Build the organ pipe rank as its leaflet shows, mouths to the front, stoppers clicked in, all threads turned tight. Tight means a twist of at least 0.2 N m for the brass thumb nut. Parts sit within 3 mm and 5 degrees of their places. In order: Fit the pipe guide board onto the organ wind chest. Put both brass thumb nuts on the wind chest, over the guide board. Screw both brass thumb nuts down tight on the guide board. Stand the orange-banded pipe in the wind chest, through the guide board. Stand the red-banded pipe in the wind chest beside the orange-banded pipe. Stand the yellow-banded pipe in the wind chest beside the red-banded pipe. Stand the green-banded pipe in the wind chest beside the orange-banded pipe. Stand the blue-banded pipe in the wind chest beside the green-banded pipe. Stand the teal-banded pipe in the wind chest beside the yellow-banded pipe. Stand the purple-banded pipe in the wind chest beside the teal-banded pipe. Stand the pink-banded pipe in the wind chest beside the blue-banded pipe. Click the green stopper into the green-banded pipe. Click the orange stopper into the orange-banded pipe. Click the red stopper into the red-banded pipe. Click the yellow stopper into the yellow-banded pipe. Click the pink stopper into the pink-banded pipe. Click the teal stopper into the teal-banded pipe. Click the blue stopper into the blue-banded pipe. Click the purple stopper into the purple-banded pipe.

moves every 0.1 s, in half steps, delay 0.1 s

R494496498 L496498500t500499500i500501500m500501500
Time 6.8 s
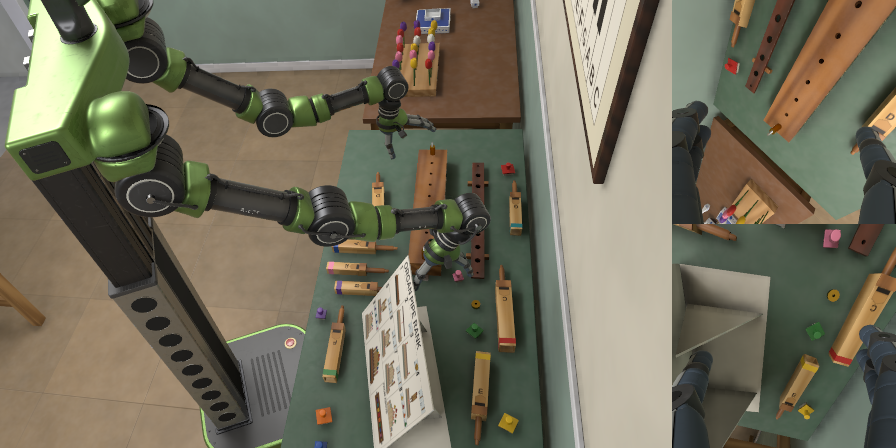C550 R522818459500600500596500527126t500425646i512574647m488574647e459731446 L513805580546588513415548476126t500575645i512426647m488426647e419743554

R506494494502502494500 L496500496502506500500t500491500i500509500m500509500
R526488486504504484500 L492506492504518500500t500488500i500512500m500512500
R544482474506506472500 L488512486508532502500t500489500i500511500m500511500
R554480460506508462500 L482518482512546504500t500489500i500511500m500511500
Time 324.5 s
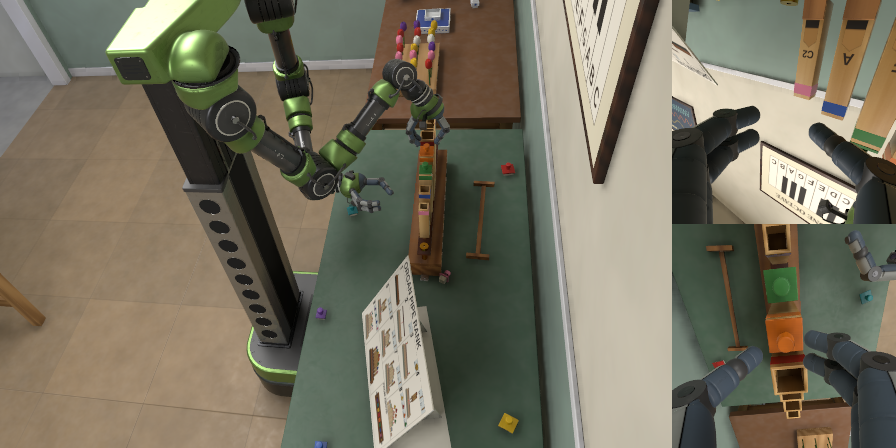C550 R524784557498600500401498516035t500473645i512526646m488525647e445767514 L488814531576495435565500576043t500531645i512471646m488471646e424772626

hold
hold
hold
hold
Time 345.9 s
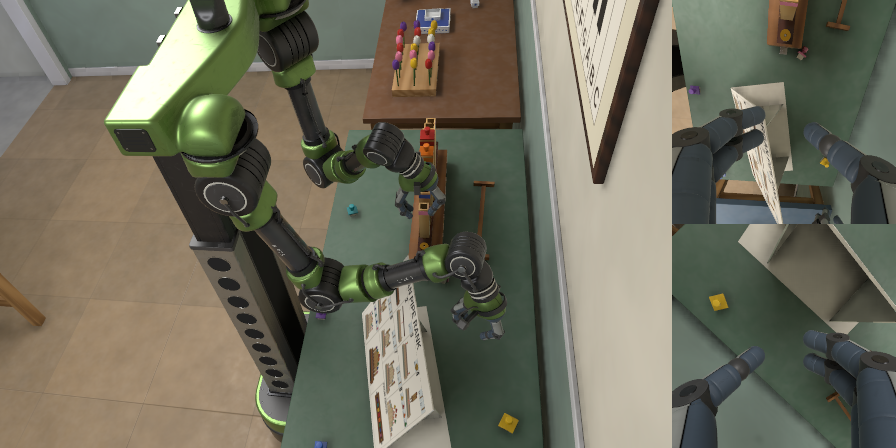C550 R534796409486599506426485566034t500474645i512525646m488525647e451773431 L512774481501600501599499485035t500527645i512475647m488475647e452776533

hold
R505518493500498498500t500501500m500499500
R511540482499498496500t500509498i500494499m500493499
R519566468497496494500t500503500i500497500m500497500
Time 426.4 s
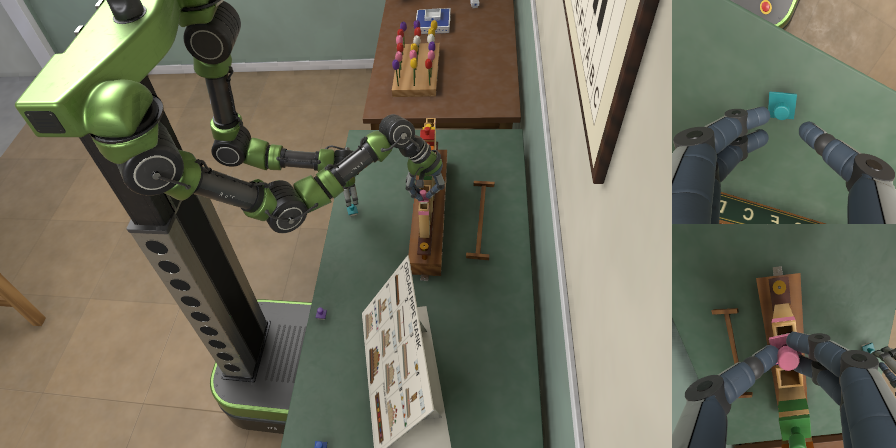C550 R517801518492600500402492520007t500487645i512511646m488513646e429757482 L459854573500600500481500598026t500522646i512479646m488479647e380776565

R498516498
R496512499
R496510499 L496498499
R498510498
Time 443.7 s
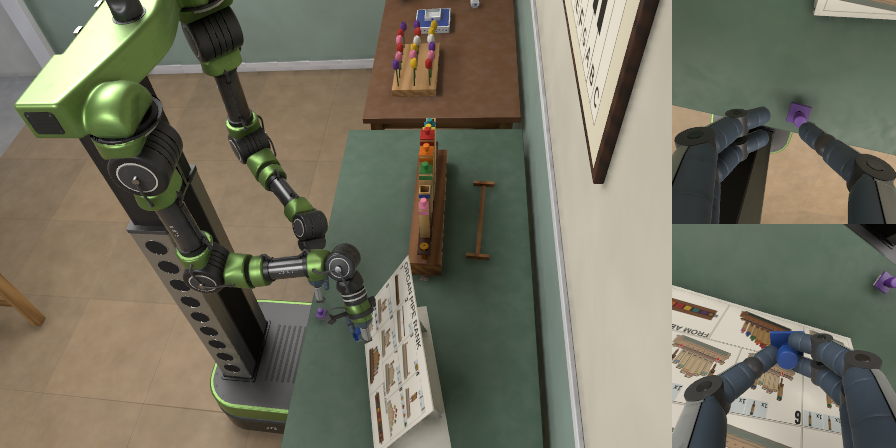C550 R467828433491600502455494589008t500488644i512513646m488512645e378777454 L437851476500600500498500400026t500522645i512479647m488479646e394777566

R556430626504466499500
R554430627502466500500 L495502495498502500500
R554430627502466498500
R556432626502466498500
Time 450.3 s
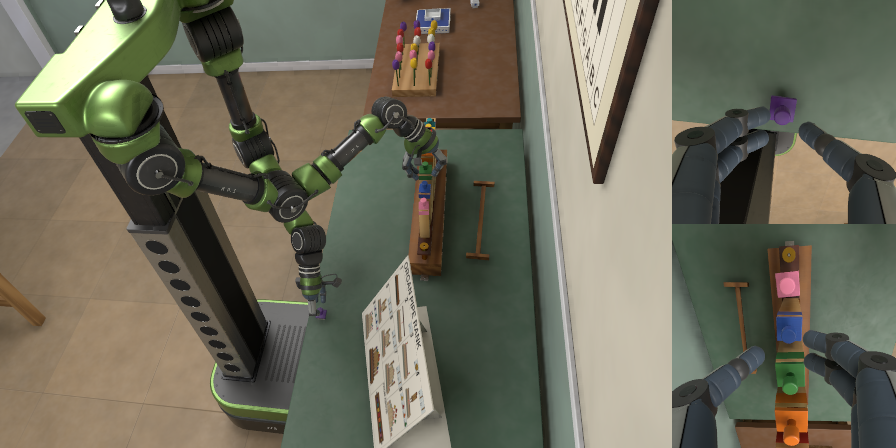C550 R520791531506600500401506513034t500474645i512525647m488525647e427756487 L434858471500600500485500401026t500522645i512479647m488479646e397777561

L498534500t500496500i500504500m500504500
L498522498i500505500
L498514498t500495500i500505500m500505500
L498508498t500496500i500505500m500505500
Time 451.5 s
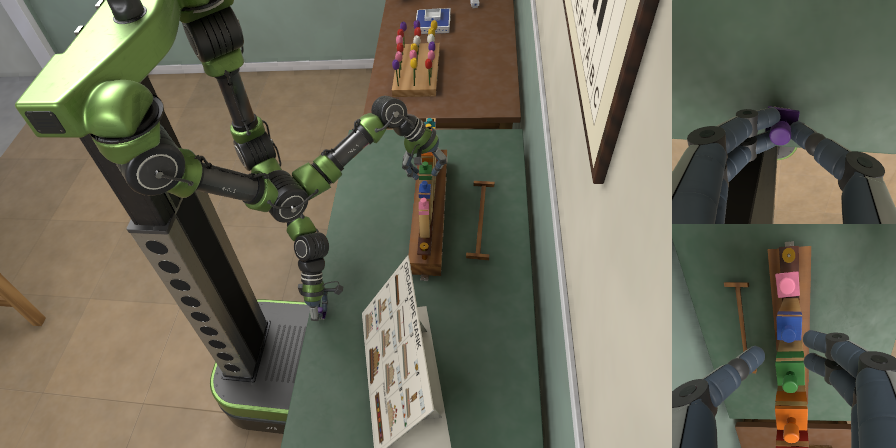C550 R519791531506600500401506513034t500474645i512525647m488525647e427756487 L434865471500600500483500401008t500513644i512488646m488487646e398777559

L503466506500498500500
L524456534502488502500
L547450571505478503500
L568446600507470505500
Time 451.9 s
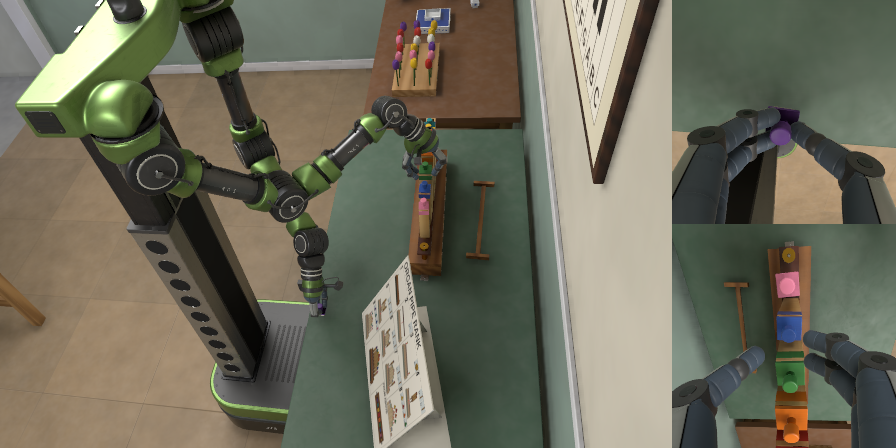C550 R519791531506600500401506513034t500474645i512525647m488525647e427756487 L435860472499600500485500401008t500513644i512488646m488488646e397777561

L574446611507468505500t500492497i500508497
L574446615507466503500m500506497
L574446615509466503500
L572444616509464503500
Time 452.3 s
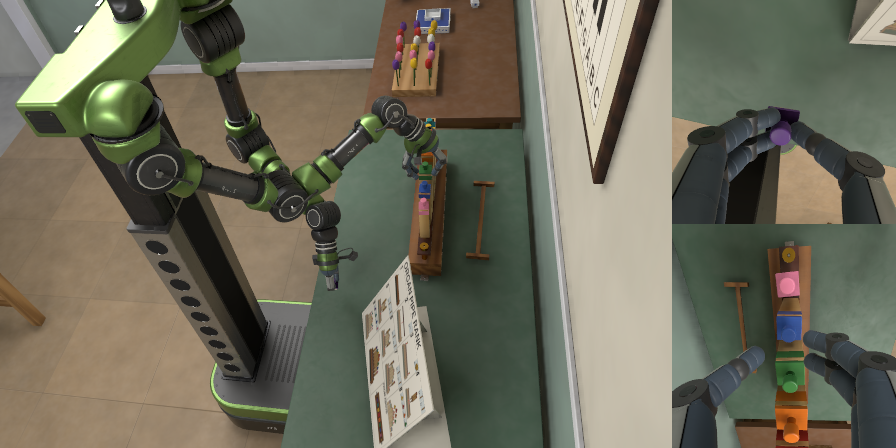C550 R519791531506600500401506513034t500474645i512525647m488525647e427756487 L446851490496600502503502400008t500513644i512488646m488488646e391777568

L572444616509464503500
L570444616508464501500
L568444616508464499500
L568442616508464499500
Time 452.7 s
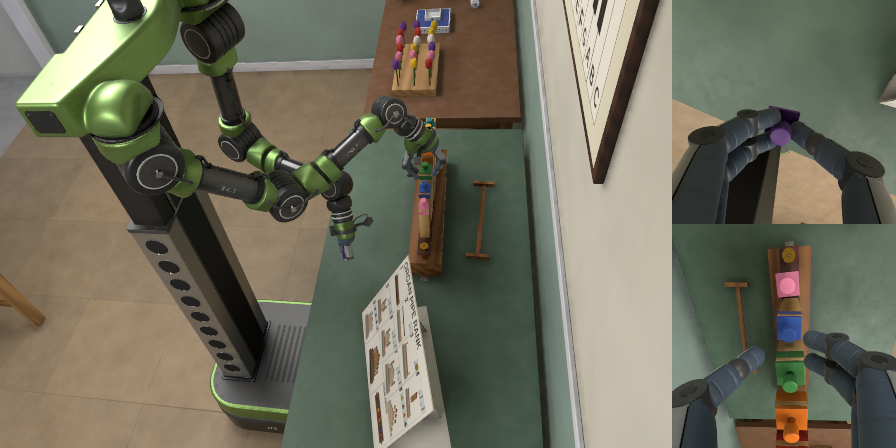C550 R519791531506600500401506513034t500474645i512525647m488525647e427756487 L460841512493600505526506404007t500513644i512489646m488488645e384777569

L568440616508464499500
L566440617508464499500
L566440617508464497500
L565442619508464497500
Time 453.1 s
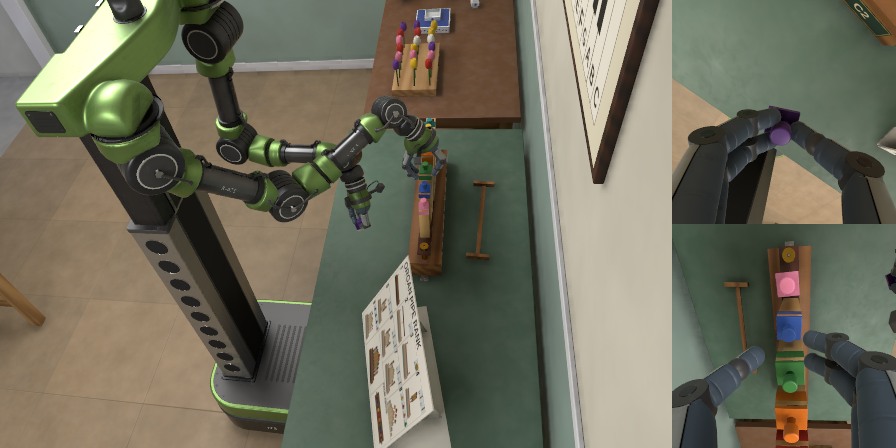C550 R519791531506600500401506513034t500474645i512525647m488525647e427756487 L472831532492599507545509411007t500513644i512489646m488488645e385777566

L563440619506464497500
L561440620506466497500
L561438620505466495500
L561438622505466495500
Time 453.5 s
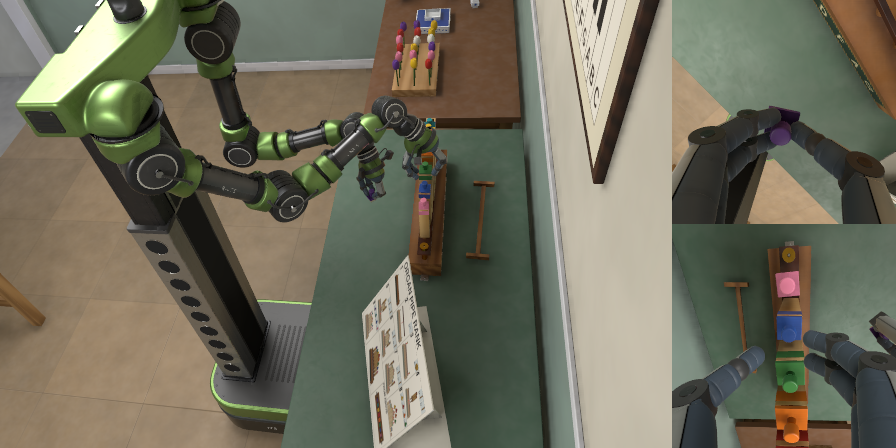C550 R519791531506600500401506513034t500474645i512525647m488525647e427756487 L481823549492599507561510421007t500513644i512489646m488488645e389777564

L561438622505464495500
L561438620503464493500
L562438617503466493500
L564438617503466493500
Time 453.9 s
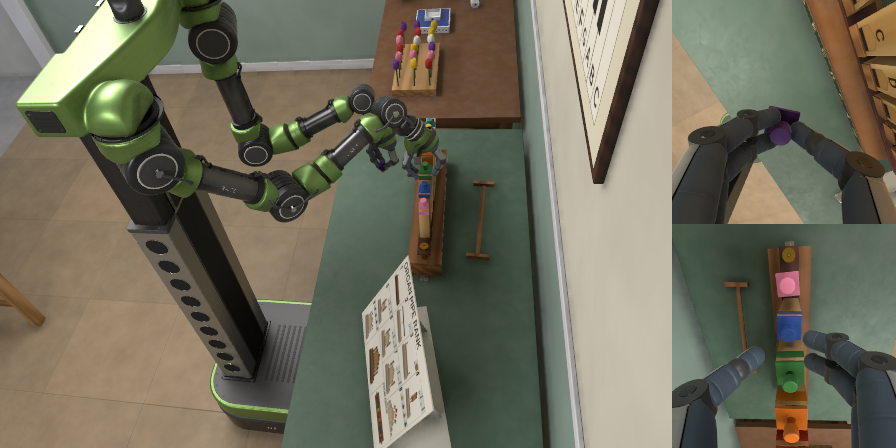C550 R519791531506600500401506513034t500474645i512525647m488525647e427756487 L492813570494600507576509435007t500513644i512489646m488488645e399777564

L568438614503466493500
L572438612503466493500
L575440609501466494500
L583444606501466494500
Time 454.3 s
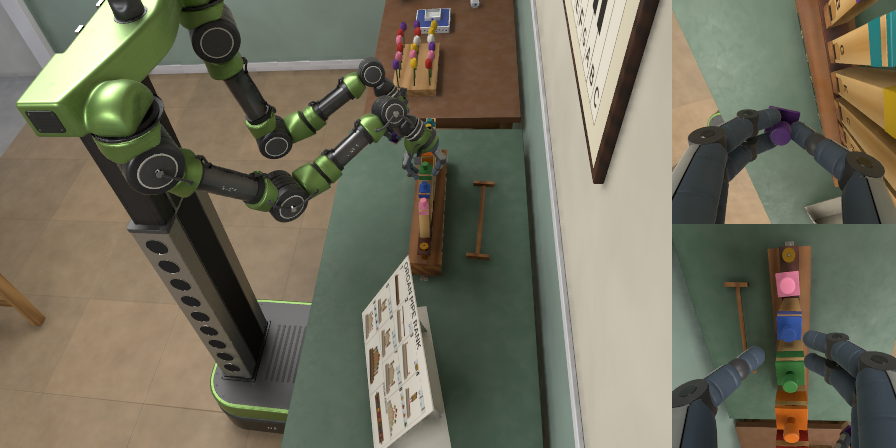C550 R520791531506600500401506513034t500474645i512525647m488525647e427756487 L503803590496600507587507452007t500513644i512489646m488488645e413776569

L590452598499466494500
L598468577497466494500
L600486550493468495500
L586508518493472497500
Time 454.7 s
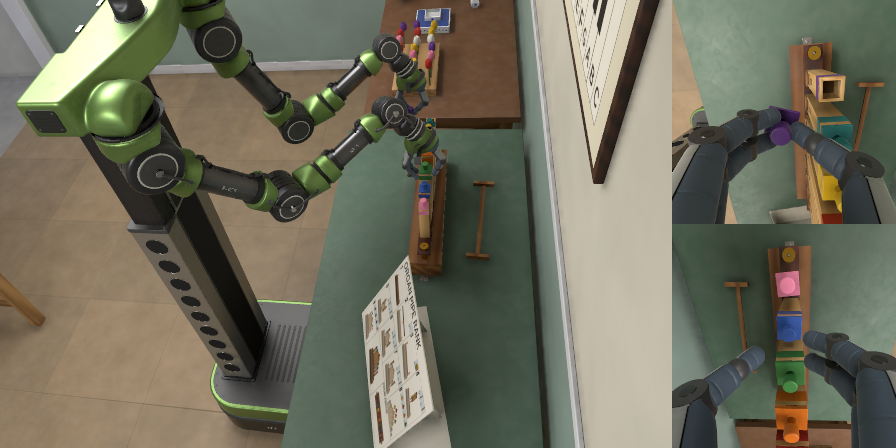C550 R520791531506600500401506513034t500474645i512525647m488525647e427756487 L519795607497600505595504470007t500513644i512489646m488488645e429770578

L566520495493480497500
L538520485495488497500
hold
R496496499 L503502493500498498500
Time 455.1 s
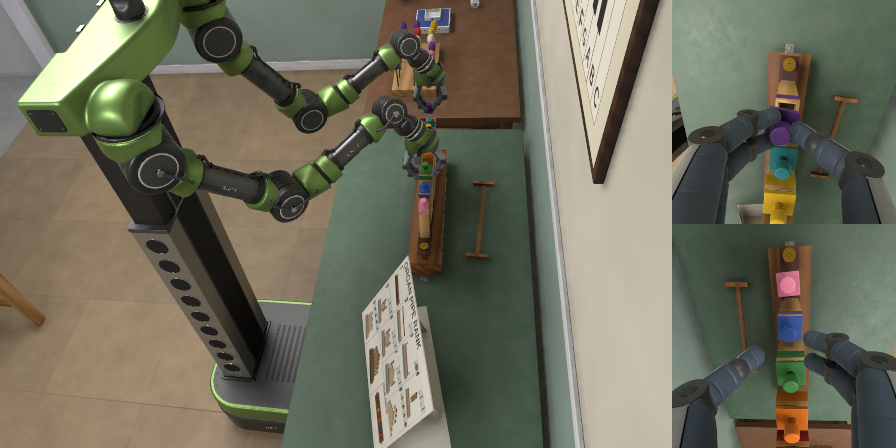C550 R520791531506600500401506513034t500474645i512525647m488525647e427756487 L532797609498600500599502483007t500513644i512489646m488488645e438765580

hold
hold
hold
hold
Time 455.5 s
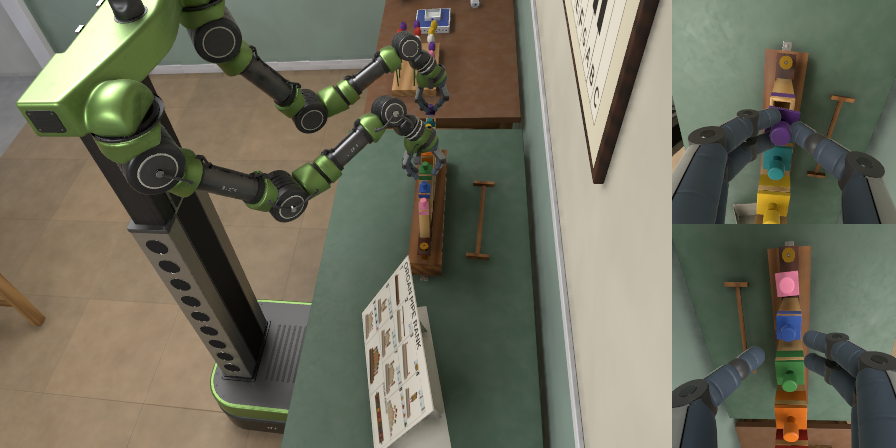C550 R519791531506600500401506513034t500474645i512525647m488525647e427756487 L532798608499600500599501484007t500513644i512489646m488488645e438765580

hold
R497498496 L495498497
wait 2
L497496496
hold
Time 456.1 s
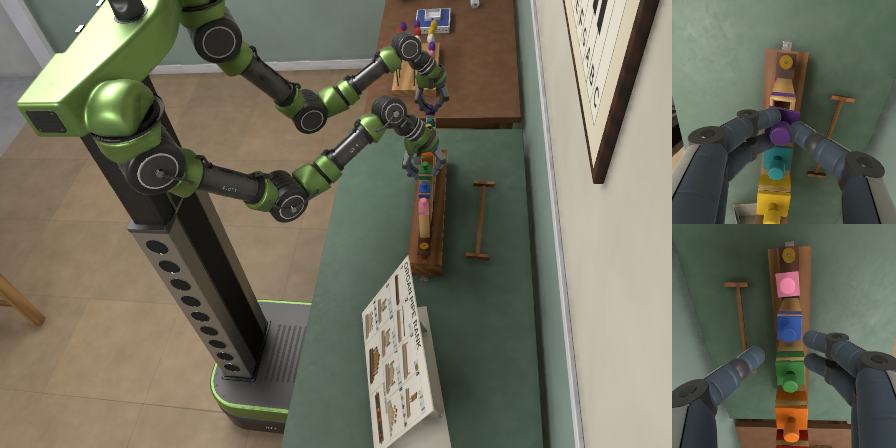C550 R519791531506600500401506513034t500474645i512525647m488525647e427756487 L532798608499600500599501484007t500513644i512489646m488488645e438766580

hold
L498508498501494504500
L498518498501486508500
L498522498
L498518498501492504500
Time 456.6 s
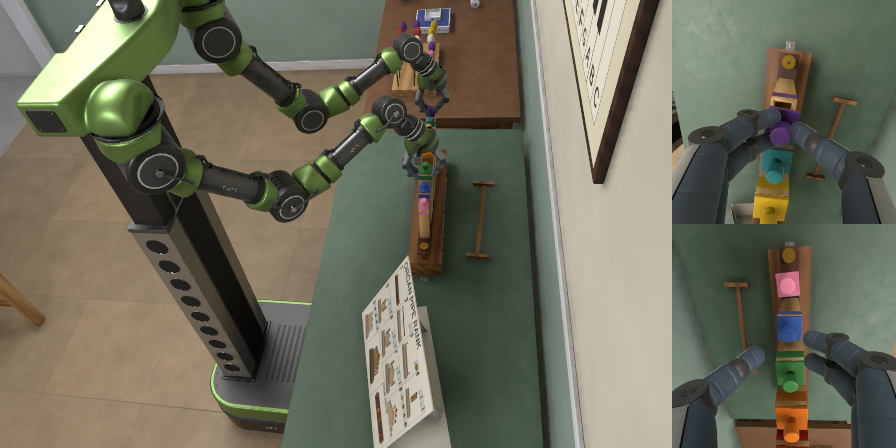C550 R520791531506600500401506513034t500474645i512525647m488525647e427756487 L532800608495600500599505489007t500513644i512489646m488488645e439765580

L498514498
L496512499
L496510499
R495498497 L496510499
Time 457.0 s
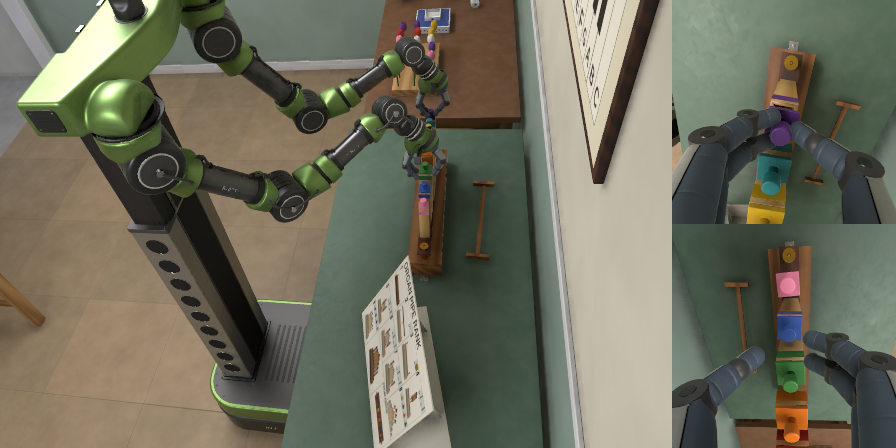C550 R520791531506600500401506513034t500474645i512525647m488525647e427756487 L532803608495600500599505490007t500513644i512489646m488488645e438765580

L498506498
hold
hold
hold
L498504498
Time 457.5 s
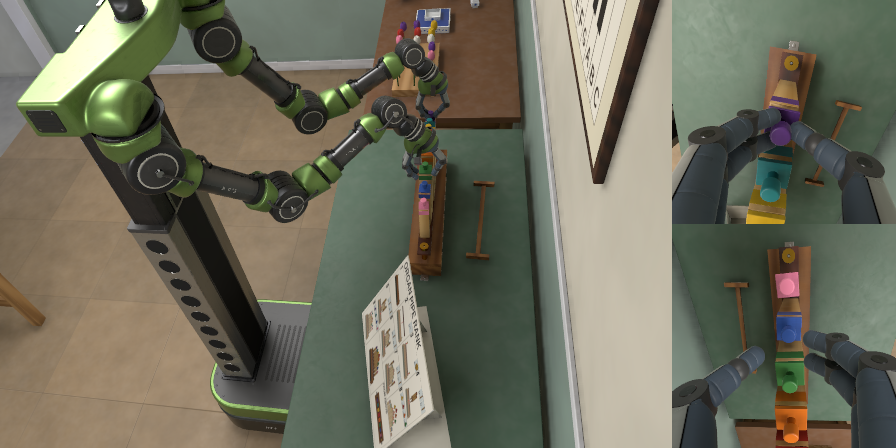C550 R519791531506600500401506513034t500474645i512525647m488525647e427756487 L532804608495600500599505490007t500513644i512489646m488488645e438766579

L498510498
L498520498
L496524499
L496524499
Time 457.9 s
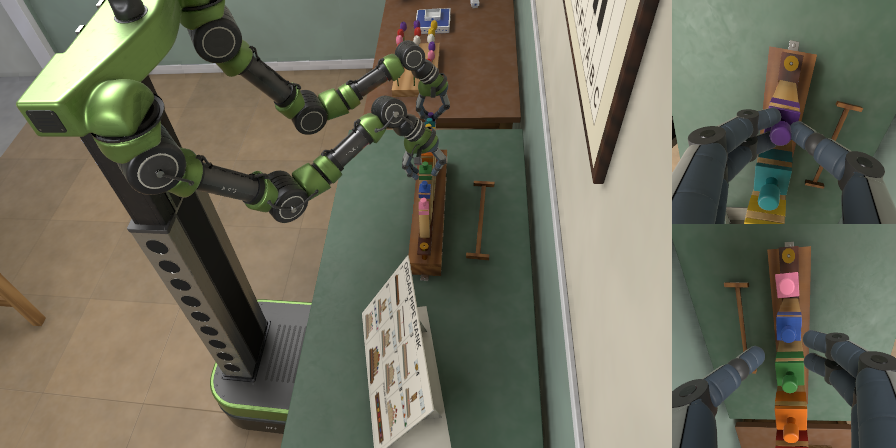C550 R519791531506600500401506513034t500474645i512525647m488525647e427756487 L532806608495600500599505490007t500513644i512489646m488488645e438766579

L495528497
L495528497
L496526499t500493498i500505499m500504500
L496516499t500498499i500502500m500501500
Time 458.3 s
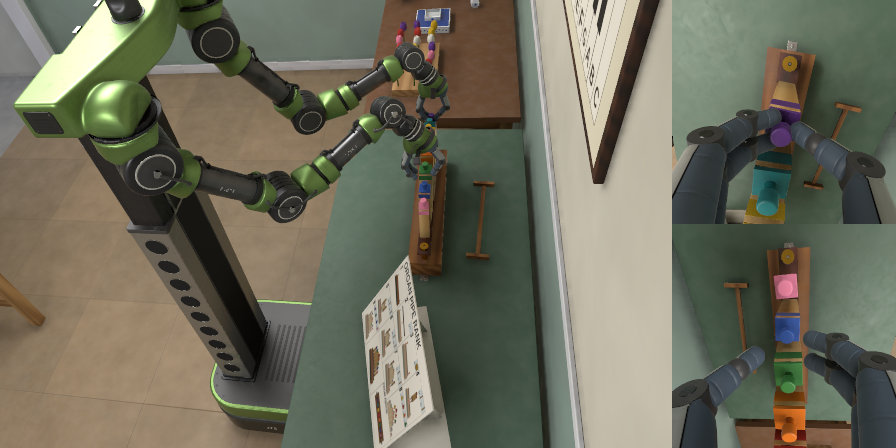C550 R519791530506600500401506513034t500474645i512525647m488525647e427756487 L532807608496600501599504490007t500513644i512489645m488489644e438766579

L496508499t500501500i500499500m500499500
L494500499t500502500i500498500m500497500
L494494499t500504501i500496501m500496501
L493492497t500505501i500495501m500495501
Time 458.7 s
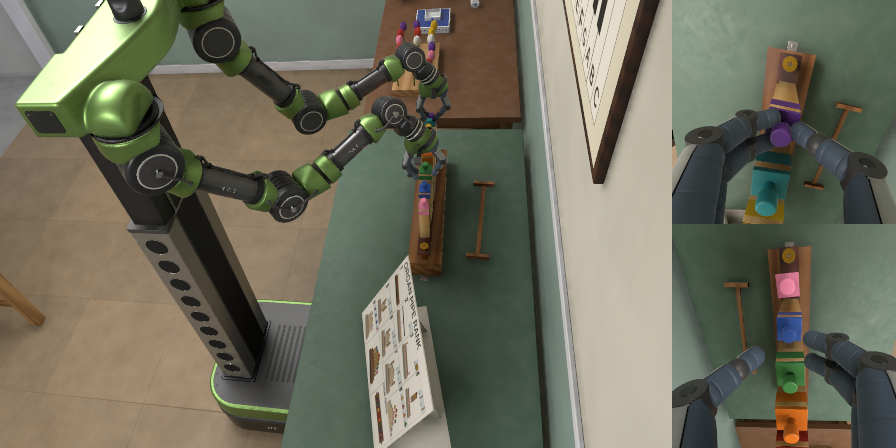C550 R520791531506600500401506513034t500474645i512525647m488525647e427756487 L533807608495600500599505490010t500515644i512488644m488488644e438766579

L495490497t500511501i500487502m500488502
L495480497t500510500i500487501m500488501
L498468498t500507500i500491501m500492501
R498498498 L498450498
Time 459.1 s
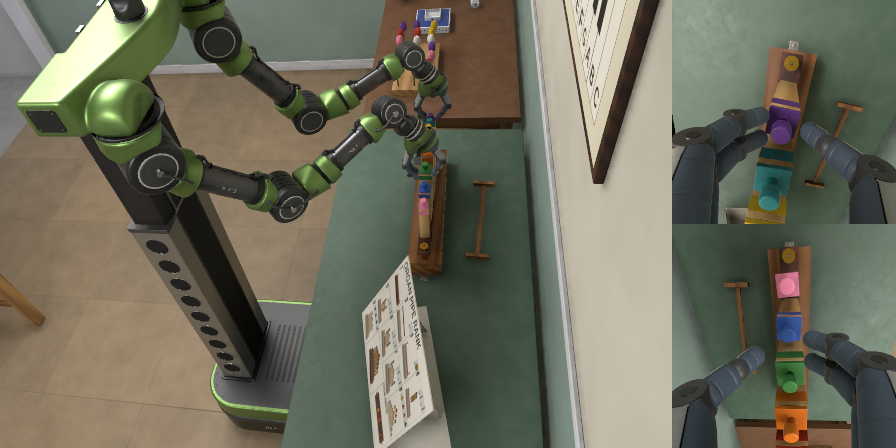C550 R519791531506600500401506513034t500474645i512525647m488525647e427756487 L532805608495600500599505490031t500525645i512477646m488477646e438766579

L498442498
L498454498
hold
hold
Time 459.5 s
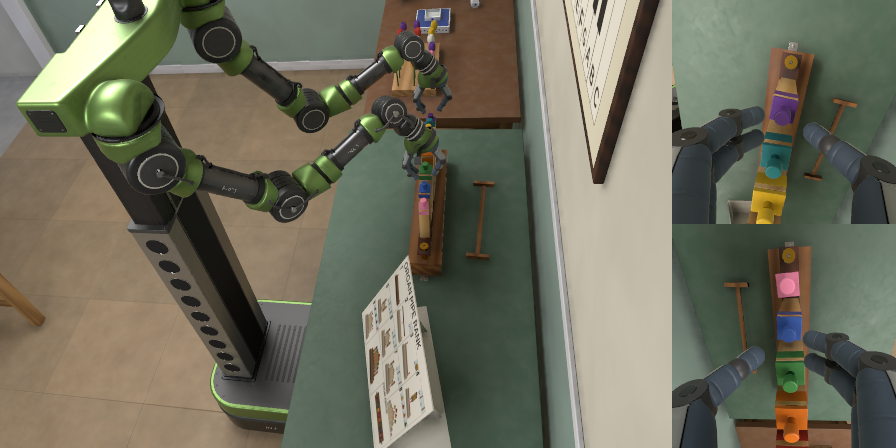C550 R519791531506600500401506513034t500474645i512525647m488525647e427756487 L532797608495600500599505490034t500526645i512475646m488475646e439765580

hold
hold
hold
R494490477t500492500i500508500m500508500 L498486498
R490480453 L498470498t500505500i500495500m500495500
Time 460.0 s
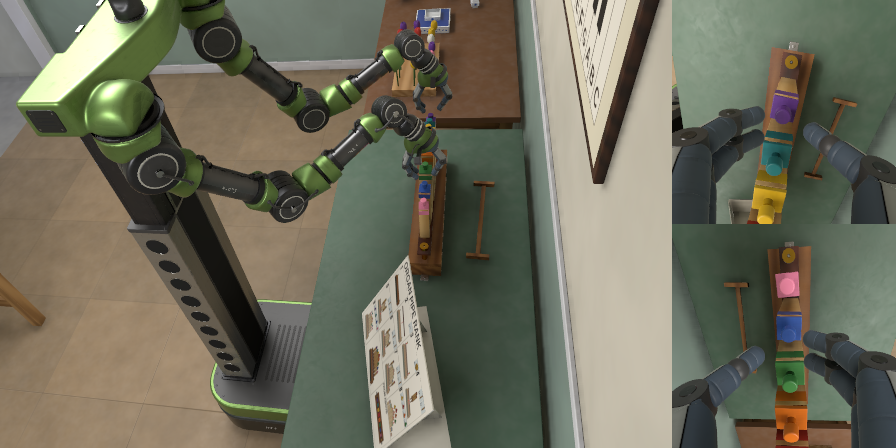C550 R519791531506600500401506513034t500474645i512525647m488525647e427756487 L532797608495600500599505490034t500526645i512475646m488475646e440765580

R485466423 L498446498t500508500i500492500m500492500
R482458404 L495428497
R480454392 L495424497
R479454390 L496432499
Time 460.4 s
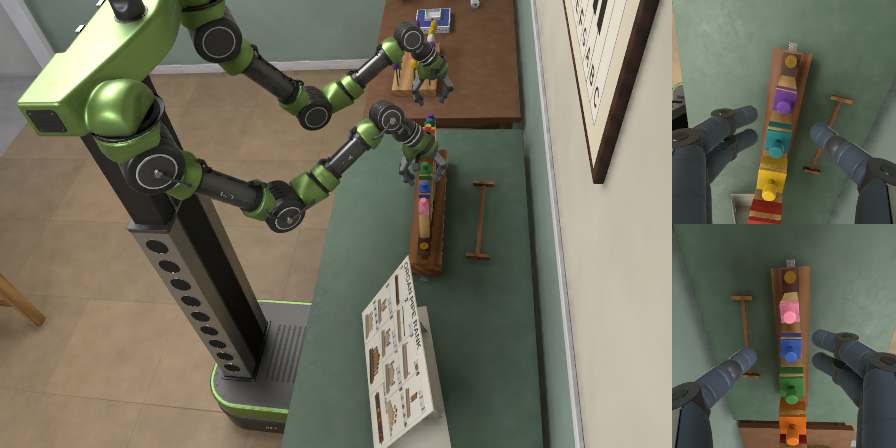C550 R517785516506600500401506513050t500466645i512533647m488533647e424761480 L532787608495600500599505490049t500534645i512468646m488468646e442763581

R481458402 L498456498
R485466421 Lt500500501
R490478451 L498492498
hold
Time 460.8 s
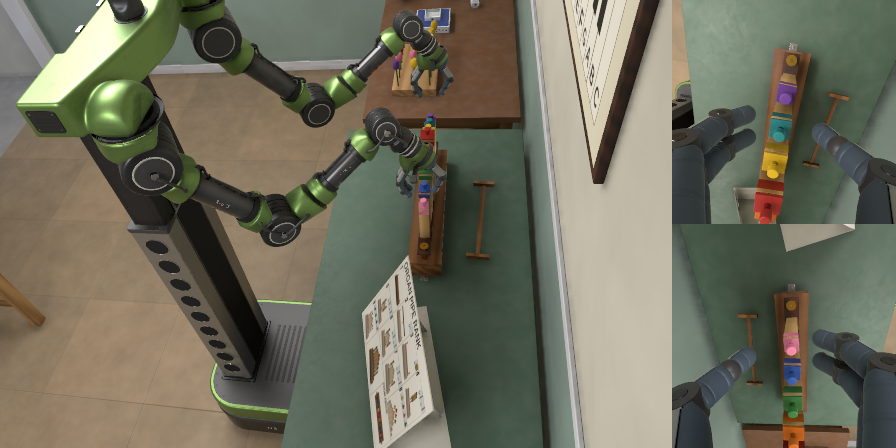C550 R515779502506600500401506513050t500466645i512533647m488533647e422763474 L532781608495600500599505490050t500534646i512467646m488467646e444762582

R496496490
hold
L498498498
hold
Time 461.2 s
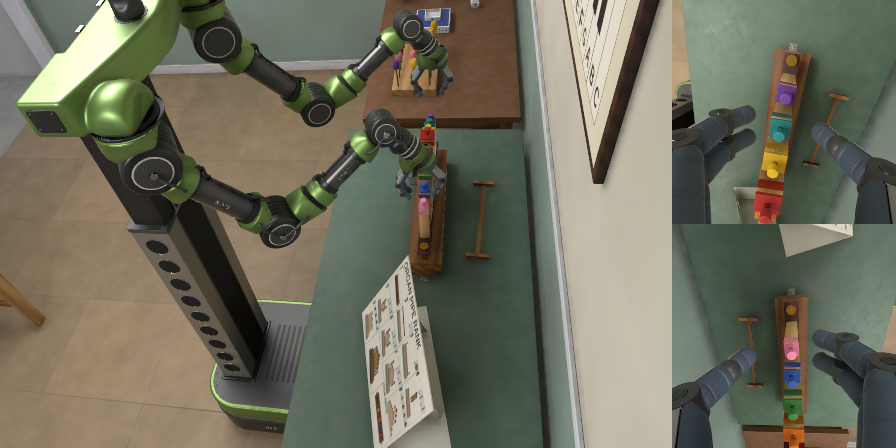C550 R515778501506600500401506513050t500466645i512533647m488533647e422763474 L532781608495600500599505490050t500534646i512467646m488467646e444762582

hold
hold
hold
hold
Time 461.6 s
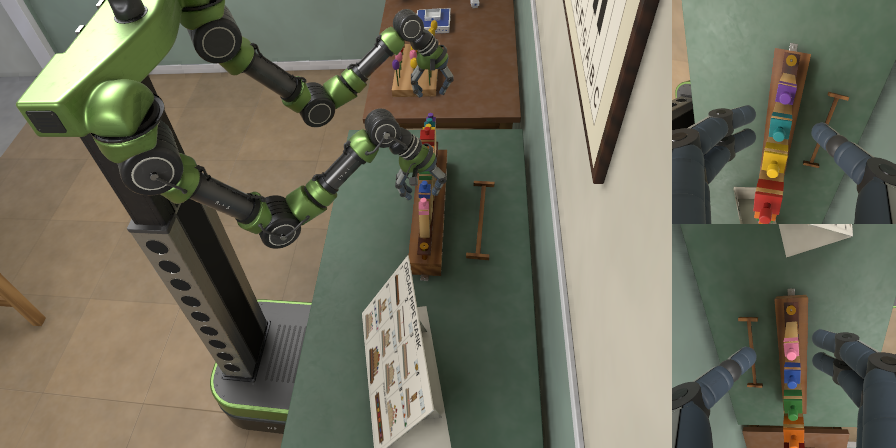C550 R515778501506600500401506513050t500466645i512533647m488533647e422763474 L532781608495600500599505490050t500534646i512467646m488467646e444762582

hold
hold
hold
hold
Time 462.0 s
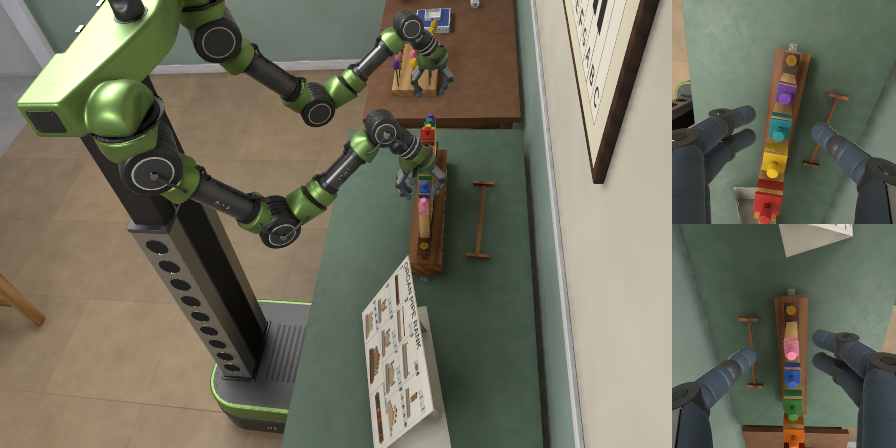C550 R515778501506600500401506513050t500466645i512533647m488533647e422763474 L532781608495600500599505490050t500534646i512467646m488467646e444762582

done
